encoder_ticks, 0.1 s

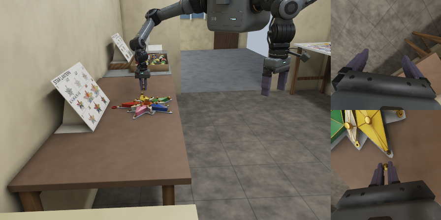R joints 59 68 -93 100 -61 -16 -112, 378 -402 62, 0 0 -100, 78 -63 0, 15. L joints -5 108 -17 128 -62 1 37, 300 450 244, 0 0 -100, 100 0 0, 94. Torso joints 667. Base. Camera 1137 923 545, -53 -75 -39, -81 59 -4
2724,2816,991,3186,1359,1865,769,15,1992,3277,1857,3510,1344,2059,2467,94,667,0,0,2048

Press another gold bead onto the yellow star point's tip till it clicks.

2741,2775,980,3142,1357,1873,582,0,1993,3277,1856,3510,1345,2060,2467,94,667,0,0,2048
